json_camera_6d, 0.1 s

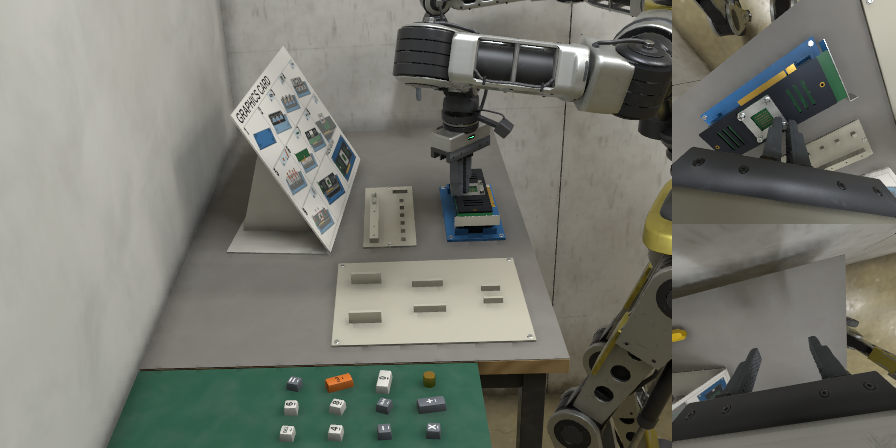R 224 -291 1833, 6 89 46, 100 -4 -7, 67. L 231 -68 1526, 6 88 46, -75 35 -57, 8. Base. Camera 722, -7 -89 -46
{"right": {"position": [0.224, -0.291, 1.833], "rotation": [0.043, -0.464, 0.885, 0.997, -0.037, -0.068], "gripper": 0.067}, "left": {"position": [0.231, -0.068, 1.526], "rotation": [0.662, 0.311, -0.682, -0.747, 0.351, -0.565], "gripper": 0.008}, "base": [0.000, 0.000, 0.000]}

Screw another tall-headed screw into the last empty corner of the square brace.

{"right": {"position": [0.224, -0.291, 1.833], "rotation": [0.043, -0.463, 0.885, 0.997, -0.037, -0.068], "gripper": 0.067}, "left": {"position": [0.231, -0.068, 1.527], "rotation": [0.259, 0.434, -0.863, -0.964, 0.173, -0.203], "gripper": 0.000}, "base": [0.000, 0.000, 0.000]}
